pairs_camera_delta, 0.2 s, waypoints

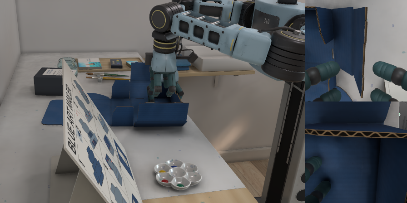R 44 1 1244, -5 93 37, 99 1 12, 78, tips 19 -51 130, 19 43 131, -19 40 131, -19 -43 129. L 23 -20 961, -6 87 49, 11 50 -86, 34, tips 19 25 110, 19 -25 109, -19 -25 110, -19 25 110. Base. Camera 486, 5 -92 -38

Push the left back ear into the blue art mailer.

R: position x=+2 y=+11 z=+5 rotation rx=+0.4 ry=+0.9 rz=-2.7 grip=-15 thumb thumb_x=+0 thumb_y=+6 thumb_z=+1 index index_x=+0 index_y=+0 index_z=+1 middle middle_x=+0 middle_y=-1 middle_z=+0 ring ring_x=+0 ring_y=+3 ring_z=+1 | L: position x=-44 y=-2 z=+26 rotation rx=-3.1 ry=+0.1 rz=-0.6 grip=-1 thumb thumb_x=+0 thumb_y=+0 thumb_z=+0 index index_x=+0 index_y=+0 index_z=+0 middle middle_x=+0 middle_y=+0 middle_z=+0 ring ring_x=+0 ring_y=+0 ring_z=+0 | base forward=+0 left=+0 turn_left=+0.0
